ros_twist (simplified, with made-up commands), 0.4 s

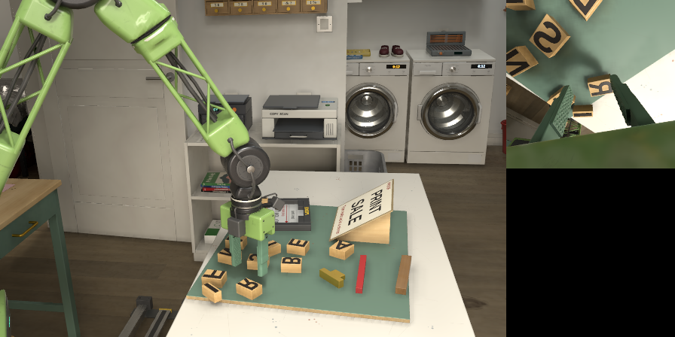R 680 -99 57, 1 1 -100, 45 -89 0, 62. Base. Camera 284 -1084 651, 37 87 -33, 92 -40 -3

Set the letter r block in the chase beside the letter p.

twist: {linear: {x: -0.025, y: -0.049, z: -0.022}, angular: {x: 0.00, y: 0.01, z: -0.08}}
gripper: {position: 0.062}
cmd_vel: {linear: {x: 0.000, y: 0.000}, angular: {z: 0.000}}
